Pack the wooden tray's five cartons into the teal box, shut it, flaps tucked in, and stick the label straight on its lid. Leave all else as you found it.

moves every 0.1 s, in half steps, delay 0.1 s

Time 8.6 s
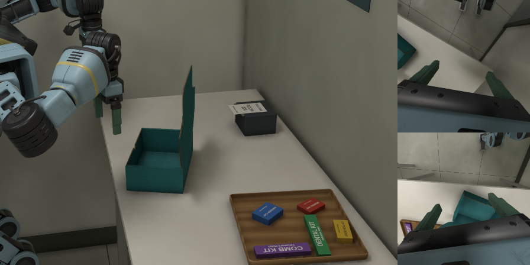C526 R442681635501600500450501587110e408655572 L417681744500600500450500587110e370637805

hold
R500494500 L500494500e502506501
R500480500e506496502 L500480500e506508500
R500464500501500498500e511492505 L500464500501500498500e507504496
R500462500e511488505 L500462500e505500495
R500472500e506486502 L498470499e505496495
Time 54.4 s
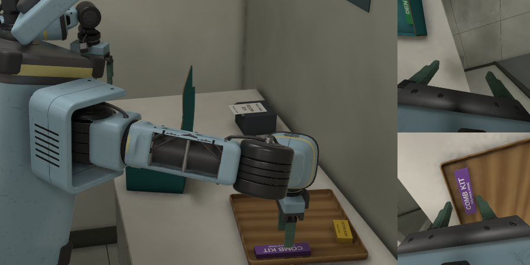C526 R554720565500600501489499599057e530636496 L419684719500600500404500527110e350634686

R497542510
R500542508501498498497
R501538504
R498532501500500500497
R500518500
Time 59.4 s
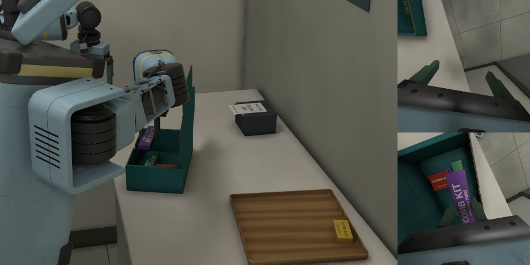C526 R465709671500600499401500514034e483638598 L419684719500600500404500527110e350634686

hold
hold
R502514494
R503530490
R504550491
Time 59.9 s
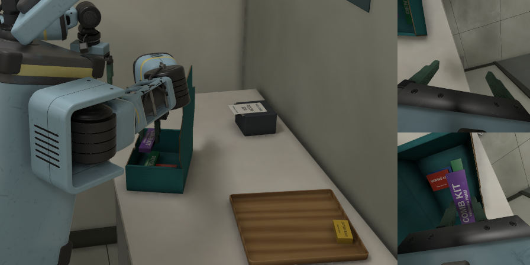C526 R466711671500600500401500514034e483639597 L419684719500600500404500527110e350634686

R503562495
R501560496e483530502
R500548500e482522504
R500532500e487520503
R498524499
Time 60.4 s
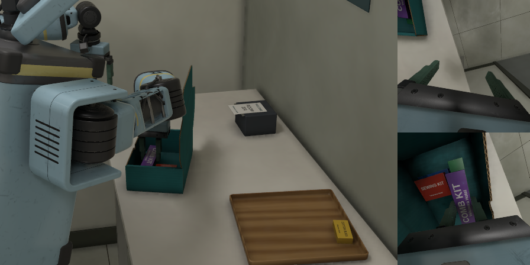C526 R466726670500600500401500514034e481647597 L419684719500600500404500527110e350634686

R502510501
hold
hold
R500500500
R500500500500500500540
R500500500500500500540
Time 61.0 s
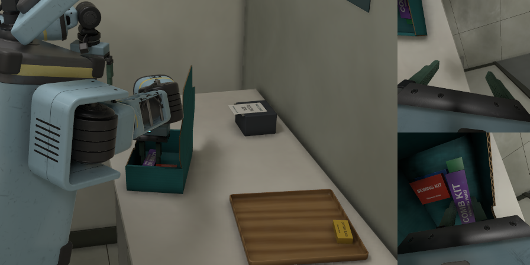C526 R466728669500600500401500514034e480649597 L419684719500600500404500527110e350634686

R500500500500500500540
R500500500500500500540
R500500500500500500535
hold
hold
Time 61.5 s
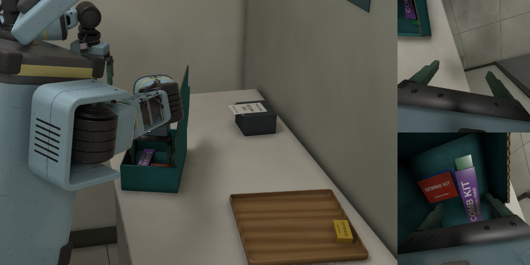C526 R467728669500600500401500514102e480649597 L419684719500600500404500528110e350634686

hold
R498498499
R497482497
R496462493497502497500
R486438476491506487500
R473424454485510479500e509434506
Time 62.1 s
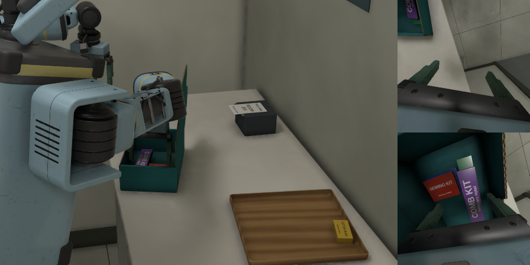C526 R466724669501600499401502514103e482646597 L419684719500600500404500527110e350634686

R467420427480516472500e509424504
R471426407480520468500e508428500
R484436395483522469500e523434490
R504442389490524475500e542436476
R526456387499526487500e569444456
